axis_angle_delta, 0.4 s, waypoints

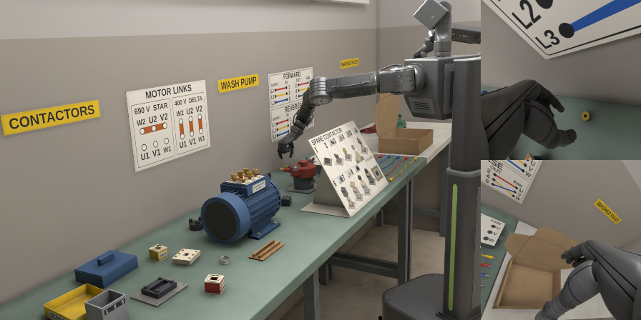R 384 -264 432, 0 0 -100, 100 0 0, 81, tips 13 -10 103, 18 89 104, 3 90 105, -11 90 102, -24 88 86. L 577 411 76, 0 0 -100, -24 -97 0, 20, tips 13 -17 104, 13 -62 106, 5 -37 62, -8 -34 55, -18 -33 50. Base. Camera -1235 1654 599, 85 -47 -23, -49 -87 -7

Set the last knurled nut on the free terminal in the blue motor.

right position: 0.0 0.0 0.0; rotation: 0.87 0.47 0.13 0.1
left position: 2.1 1.2 -6.2; rotation: 0.03 0.00 1.00 7.6; gripper: 2.0; thumb: 0.0 0.0 0.0; middle: 0.0 0.0 0.0; ring: 0.0 0.0 -0.1; little: -0.1 0.0 -0.1
base: 0.0 0.0 0.0
